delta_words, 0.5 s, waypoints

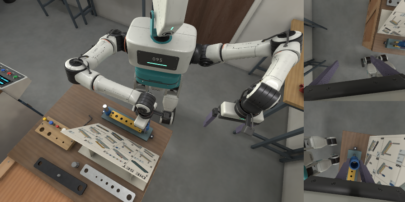R -4 758 266, 0 100 0, -46 0 -89, 36. L 320 612 213, 0 100 0, -98 0 19, 128. Base. Camera 910, 3 88 48, 100 -4 0

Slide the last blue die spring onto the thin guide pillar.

R down 71 tipaway 0 close 10 L right 0 B500500500
